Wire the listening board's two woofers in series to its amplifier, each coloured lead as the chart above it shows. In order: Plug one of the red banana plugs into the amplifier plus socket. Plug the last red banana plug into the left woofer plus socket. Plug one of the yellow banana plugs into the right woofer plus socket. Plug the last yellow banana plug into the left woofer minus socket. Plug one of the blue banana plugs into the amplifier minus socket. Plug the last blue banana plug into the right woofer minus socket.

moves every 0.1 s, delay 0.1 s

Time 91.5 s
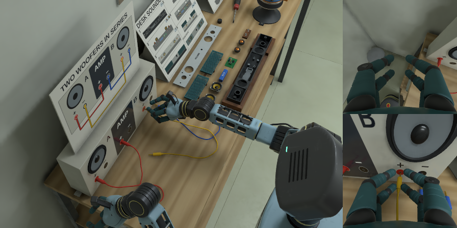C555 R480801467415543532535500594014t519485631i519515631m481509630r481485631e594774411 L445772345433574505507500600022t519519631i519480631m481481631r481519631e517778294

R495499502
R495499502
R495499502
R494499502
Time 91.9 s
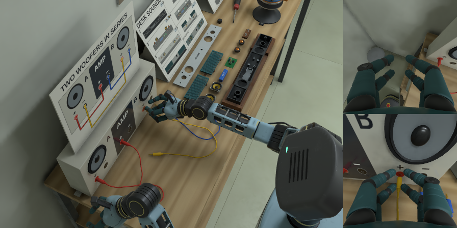C555 R478802468415543531535500594014t519485631i519515631m481509630r481485631e592773412 L445771345433574505507500600022t519519631i519480631m481481631r481519631e517778294

hold
R496499501
hold
hold
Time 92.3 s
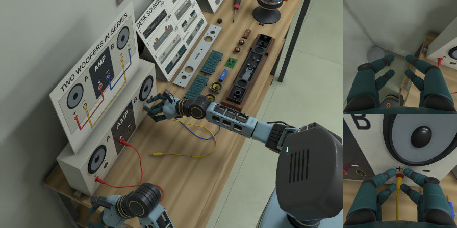C555 R477802468415543531535500594014t519485631i519515631m481508629r481485631e590773413 L445772345433574505507500600022t519519631i519480631m481481631r481519631e517778294

hold
Rm500492497r500507498
Rm500499500r500500499
Rt500498500i500502500m500502500r500498500
R499499499t500497500i500503500m500504500r500497500
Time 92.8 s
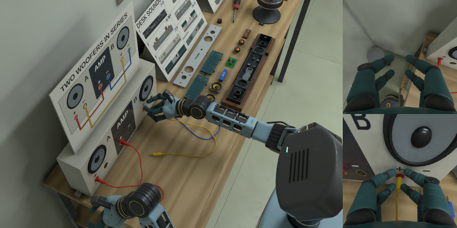C555 R477802468415543531535500594014t519485631i519515631m481509630r481483632e590773413 L445771345433574505507500600022t519519631i519480631m481481631r481519631e517778294

Rm500503500
hold
Rm500505501
Rm500506501
R502499497500501500500r500500499
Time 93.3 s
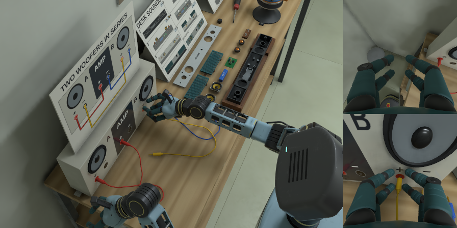C555 R476802468415543531535500594020t519482631i519518631m481513630r481481632e590773413 L445771345433574505507500600022t519519631i519480631m481481631r481519631e517778294

R504500495500504500500
R506501493500507500500
R507501492500509500500
R506501493500508500500m500501500
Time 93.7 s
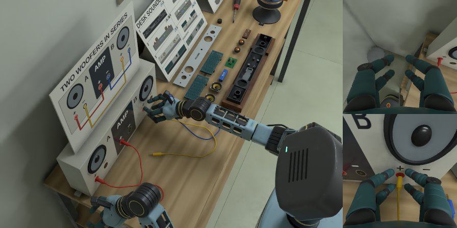C555 R477802467416543534538500593020t519482631i519518631m481517631r481481631e590775410 L445772345433574505507500600022t519519631i519480631m481481631r481519631e517778294

hold
R502500498
hold
hold
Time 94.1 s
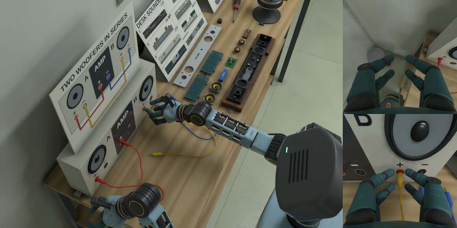C555 R479802466419543540544500590020t519482631i519518631m481518631r481481631e589778404 L445771345433574505507500600022t519519631i519480631m481481631r481519631e517778294

Rm500488498r500513498
hold
Rm500488498r500513498
Rm500492498r500508498
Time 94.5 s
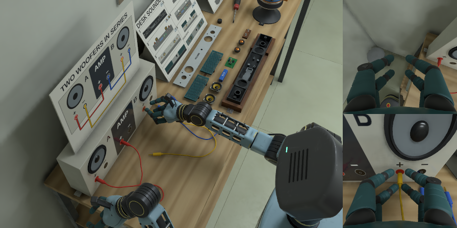C555 R479802466419543540544500590020t519482631i519518631m481510630r481490630e589778404 L445771345433574505507500600022t519519631i519480631m481481631r481519631e517778294

Rm500487496r500513496
Rm500486495r500515494
Rm500485493r500517492
Rm500483491
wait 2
R497499500
R495498501
R493498502
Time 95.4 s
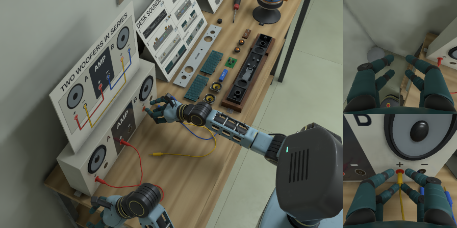C555 R479802466419543540544500590020t519482631i519518631m481509630r481492631e589778404 L445771345433574505507500600022t519519631i519480631m481481631r481519631e517778294

R491498503
R490499504
R489499505
R490499505m500492497r500507497
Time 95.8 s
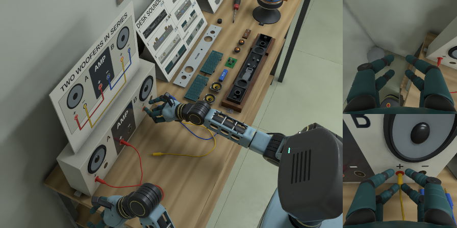C555 R478802467419543540544500590020t519482631i519518631m481509630r481492630e587778405 L445771345433574505507500600022t519519631i519480631m481481631r481519631e516778294

R492500503m500486494r500511494
R492499503m500485494r500516492
Rm500485493r500517491
Rm500485493
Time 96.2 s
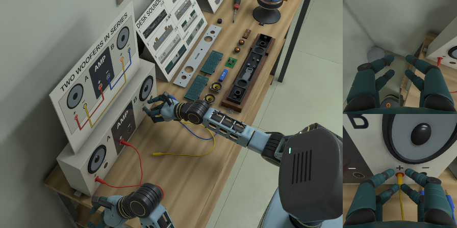C555 R477802467420544540544500590020t519482631i519518631m481509629r481491629e586777405 L445771345433574505507500600022t519519631i519480631m481481631r481519631e516778294

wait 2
R497499500
R500498499
R503498497
R504498496
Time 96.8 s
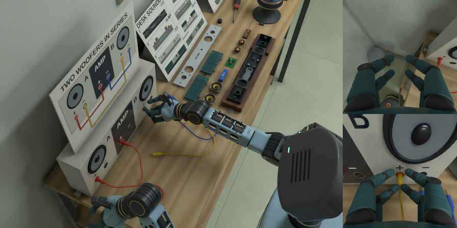C555 R477802467419544540544500590020t519482631i519518631m481509629r481491629e586777405 L445771345433574505507500600022t519519631i519480631m481481631r481519631e516778294

R504498496
Rm500489497r500510497
Rm500488497r500513496
Rm500487496r500514495
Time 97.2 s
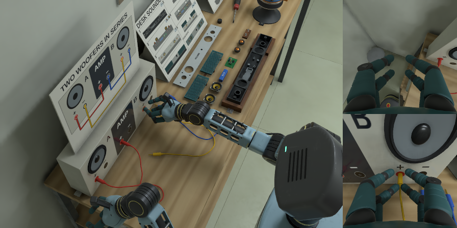C555 R478802467419543540544500590020t519482631i519518631m481509630r481491630e588778404 L444772345433574505507500600022t519519631i519480631m481481631r481519631e516778294

Rm500484493r500516492
Rt500499500i500501500m500502498r500498498
Rm500513500r500487500
R501499499m500515500r500485500
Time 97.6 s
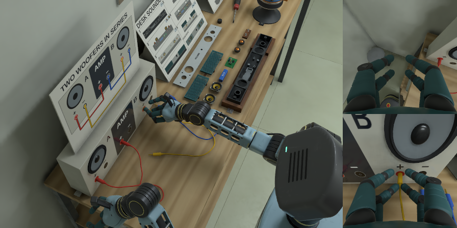C555 R478802467419543540544500590021t519481631i519518631m481510630r481490630e588778404 L445772345433574505507500600022t519519631i519480631m481481631r481519631e517778294

Rm500510501r500489501
Rm500502500r500498500
R499499499m500498500r500502500
R500497499
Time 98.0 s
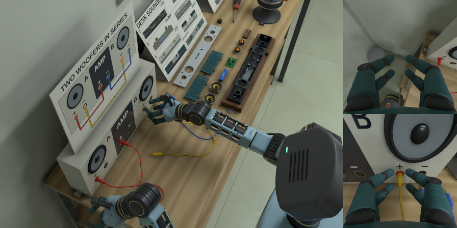C555 R478802467419543540544500590022t519481631i519519631m481521631r481479631e588778404 L445772345433574505507500600022t519519631i519480631m481481631r481519631e517778294

R506489495
R512479489500498499500e515501502
R515474476499494496500e522499504
R514474463497490493500e523496507
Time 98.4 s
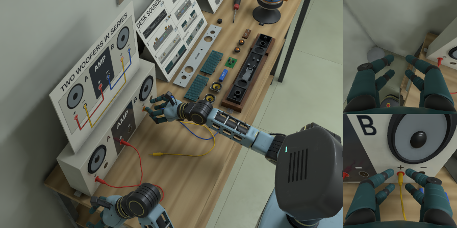C555 R480798465419543539543500590022t519481631i519519631m481519631r481481631e590778404 L445772345433574505507500600022t519519631i519480631m481481631r481519631e517778294

R510482450496485491500e521495508
R506491441496482491500e519495507
R505499437498480496500
R505504436500479502500
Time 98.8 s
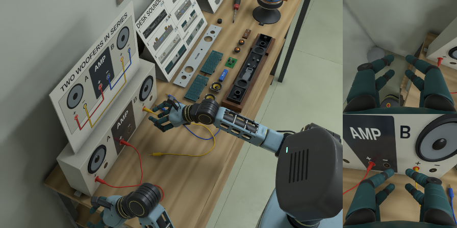C555 R484793448418552524528500596022t519481631i519519631m481519631r481481631e598777406 L445772345433574505507500600022t519519631i519480631m481481631r481519631e516779294

R506513443501478508500
R506522452501478509500
R505529469500481507500
R503531483500485504500
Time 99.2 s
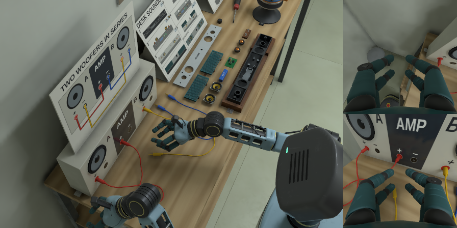C555 R486797429411546503504500600022t519481631i519519631m481519631r481481631e607776406 L445771345433574505507500600022t519519631i519480631m481481631r481519631e516778294

R502522494500491502500
R501511498500495501500
hold
hold
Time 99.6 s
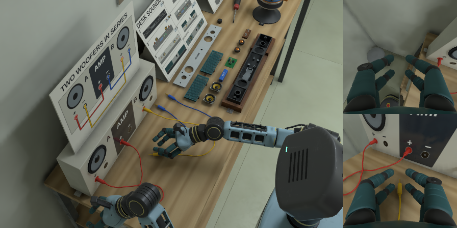C555 R486805426410544494493500600022t519481631i519519631m481519631r481481631e609773410 L445772345433574505507500600022t519519631i519480631m481481631r481519631e516778294

hold
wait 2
R500503499500501500500t500503499i500496499m500496499r500504499
R500506498t500511496i500484494m500484494r500515494
R500509498500502500500t500504499i500495499m500495499r500505499
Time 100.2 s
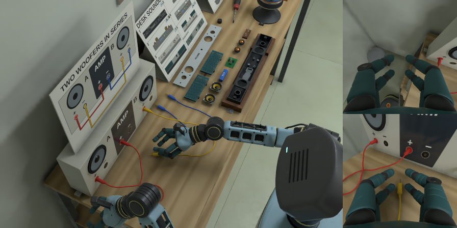C555 R486805426410544494493500600018t519483631i519517631m481517630r481483630e609772411 L445771345433574505507500600022t519519631i519480631m481481631r481519631e516778294

R500510498t500510497i500484494m500485494r500515494
R500510499t500500501i500499501m500499501r500501501
R500510499500501500500t500496502i500507503m500507503r500494503
R501511499
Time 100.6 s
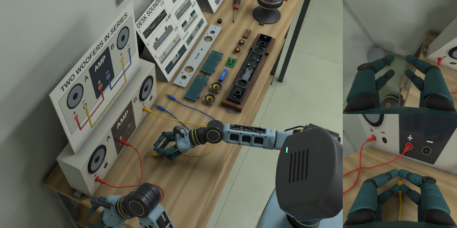C555 R486809426410544495495500600000t519490629i519506628m481508628r481492628e609773409 L445771345433574505507500600022t519519631i519480631m481481631r481519631e516778294

R501511498
R501511499r500497501
R500510499
hold
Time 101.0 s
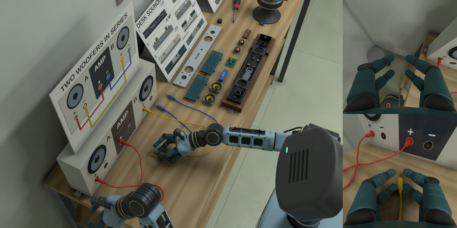C555 R486813426410544496495500600014t519485631i519515631m481515631r481485631e608774409 L445771345433574505507500600022t519519631i519480631m481481631r481519631e516778294

hold
hold
Rm500491499r500509499
Rm500485495r500515495
Rm500487496r500513495
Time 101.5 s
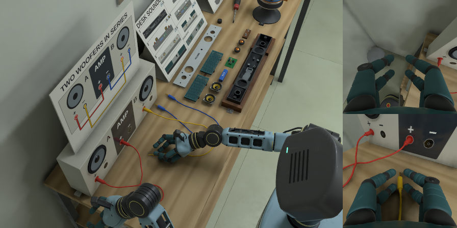C555 R486814426410544496495500600014t519485631i519515631m481514631r481486631e608774409 L445771345433574505507500600022t519519631i519480631m481481631r481519631e516778294

Rm499489496r499511496
Rm499490496r499510496
Rm499490496r499510496
Rm499490496r499510496
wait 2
R501498499
R501497499
R500496499
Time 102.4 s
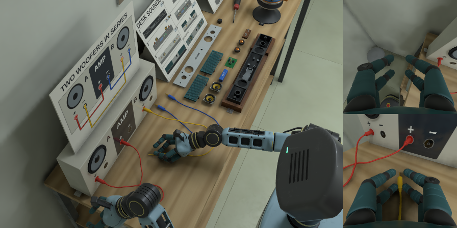C555 R486814426410544496495500600014t519485631i519515631m481512631r481488631e608774409 L445771345433574505507500600022t519519631i519480631m481481631r481519631e516778294

hold
hold
hold
hold
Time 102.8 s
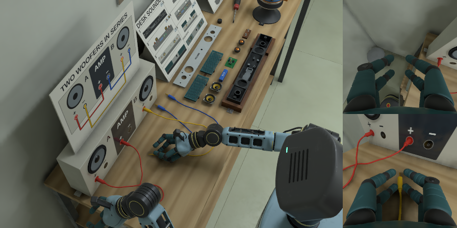C555 R486813426410544496495500600014t519485631i519515631m481512631r481488631e608774409 L445771345433574505507500600022t519519631i519480631m481481631r481519631e516778294

Rm500484494r500515494
Rm500484493r500516493
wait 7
R501491499
R501482497
R501474489500502497500
R502473481500505493500
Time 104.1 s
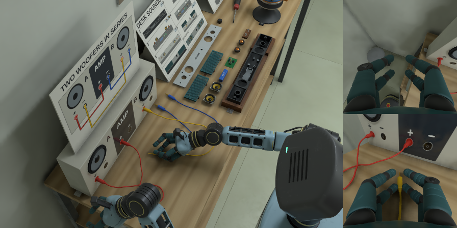C555 R486811426410544496495500600014t519485631i519515631m481512631r481488631e609774409 L445772345433574505507500600022t519519631i519480631m481481631r481519631e516778294

R503477472500509488500
R504482466500512486500
R502485461499514485500
R498486460499516486500e474518459
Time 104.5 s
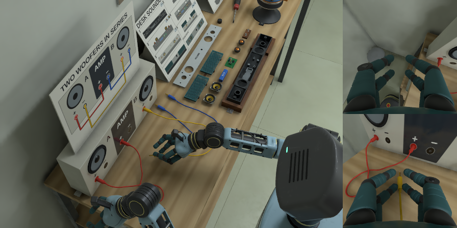C555 R487803418416554502503500600014t519485631i519515631m481512631r481488631e608778400 L445771345433574505507500600022t519519631i519480631m481481631r481519631e516778294

R486488462499517490500e465516460
R474490466499517495500
R463492473501515502500
R458495480502513507500
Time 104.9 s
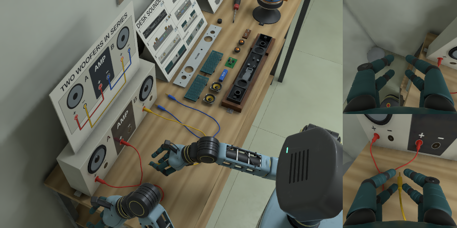C555 R484800406425564517522500598014t519485631i519515631m481512631r481489631e598784386 L445771345433574505507500600022t519519631i519480631m481481631r481519631e516778294

R456497486504511511500
R456499490505510513500
R456501493506509513500
R458503494506508512500
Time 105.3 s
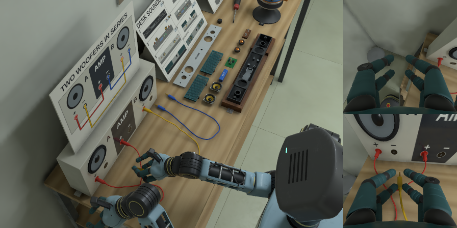C555 R469798401423556530536500593014t519485631i519515631m481512631r481489631e586785375 L445771345433574505507500600022t519519631i519480631m481481631r481519631e516778294

R463507496504505509500e471493489
R471510499503503506500e477494500
R483509500e486497506
hold
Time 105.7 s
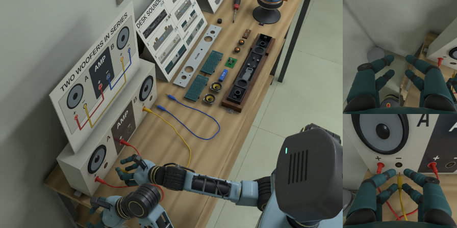C555 R455800400420545539544500590014t519485631i519515631m481512631r481489631e576783369 L444772345433574505507500600022t519519631i519480631m481481631r481519631e516778294

R499501500
hold
hold
hold
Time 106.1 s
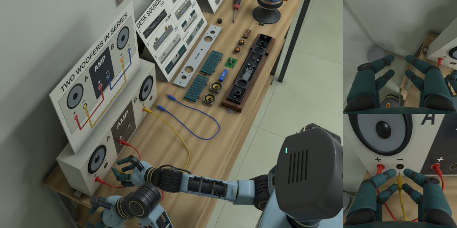C555 R454801400419544540544500590014t519485631i519515631m481512631r481489631e574783370 L445772345433574505507500600022t519519631i519480631m481481631r481519631e516779294

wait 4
R501500500
hold
hold
R501499500
hold
R499499501
R495499502500501500500e493498505
R491499504500502500500e489496508
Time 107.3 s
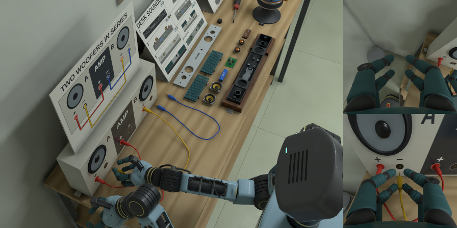C555 R453801401419544539544500590014t519485631i519515631m481512631r481489631e574783371 L445772345433574505507500600022t519519631i519480631m481481631r481519631e516779294

R490499505500502500500e488496510
R491499505e489496509
R493499504500501501500e492497507
R495499503
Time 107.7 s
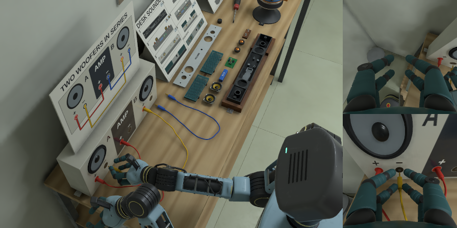C555 R450801403420544541546500589014t519485631i519515631m481512631r481489631e570782373 L444772345433574505507500600022t519519631i519480631m481481631r481519631e516779294

R496499502
R496499502
R495500502
R495499503
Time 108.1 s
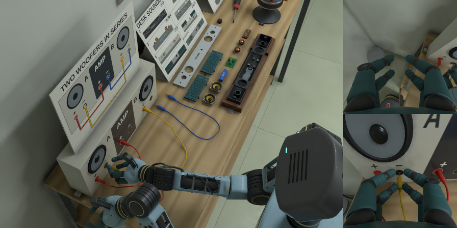C555 R448802404420544542546500589014t519485631i519515631m481512631r481489631e569781374 L445772345433574505507500600022t519519631i519480631m481481631r481519631e516778294

R495499503
R495499503
R496499502500500500500
hold
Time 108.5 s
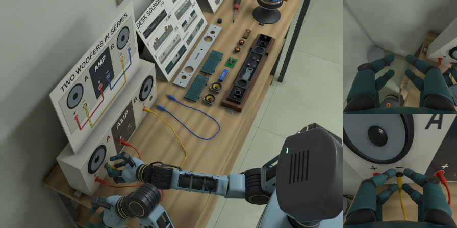C555 R447801404420544541546500589014t519485631i519515631m481512631r481489631e567780375 L445771345433574505507500600022t519519631i519480631m481481631r481519631e516778294

hold
hold
hold
Rm500491497r500509497
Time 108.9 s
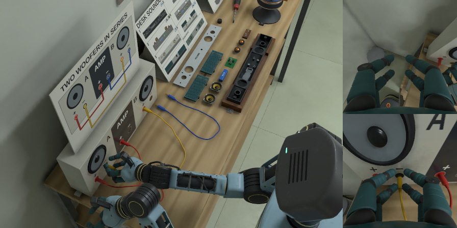C555 R446801405420544541546500589014t519485631i519515631m481512631r481489631e566780375 L444772345433574505507500600022t519519631i519480631m481481631r481519631e516778294

Rm500499500r500501500
Rt500498500i500502500m500502500r500498500
Ri500503500m500503500r500497500
Rt500498500
hold
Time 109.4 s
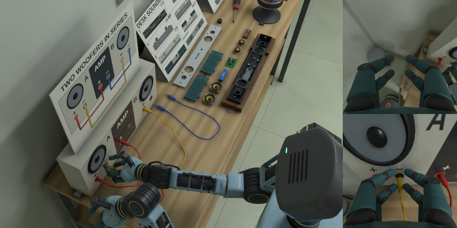C555 R446801405420544541546500589018t519483631i519517631m481515631r481486631e566780375 L444772345433574505507500600022t519519631i519480631m481481631r481519631e516778294

Rt500499500m500503500r500496500
Rm500503500
R502500499
R504501498500499500500
R507502497
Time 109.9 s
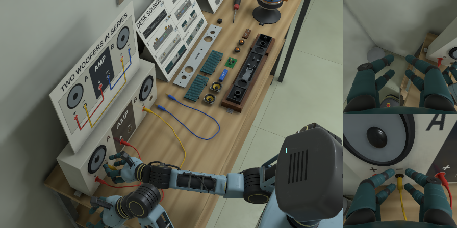C555 R446801405420544541546500589020t519482631i519518631m481518631r481482631e566780375 L445772345433574505507500600022t519519631i519480631m481481631r481519631e516778294

R508502497500498500500
R507502497
R505501498
hold
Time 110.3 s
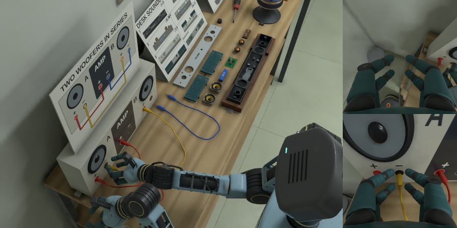C555 R448802404420544540545500589020t519482631i519518631m481518631r481482631e569781375 L445772345433574505507500600022t519519631i519480631m481481631r481519631e516778294

R501499499
hold
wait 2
Rm500494500r500506500
Rm500486497r500513497
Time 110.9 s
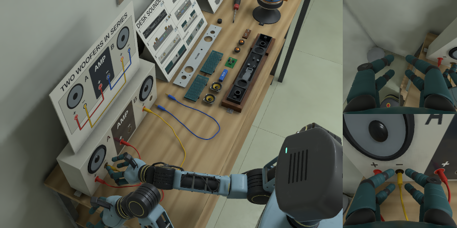C555 R448802404420544540544500590020t519482631i519518631m481518631r481482631e569781375 L445772345433574505507500600022t519519631i519480631m481481631r481519631e516778294

Rm500486496r500513497
Rm500490497r500510497
Rm500490496r500510497
Rm500485494r500514495
Rm500484493r500515494
Rm500483491r500516492
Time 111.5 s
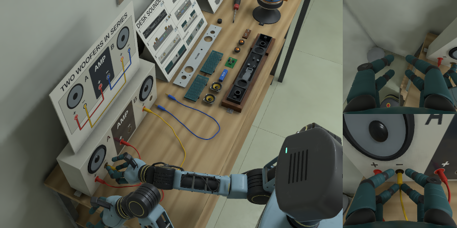C555 R448802403420544540544500590020t519482631i519518631m481509630r481491630e569781375 L445772345433574505507500600022t519519631i519480631m481481631r481519631e516778294

Rm500483491r500517491
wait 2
R499499501
R496499502
R494499503
R492499504
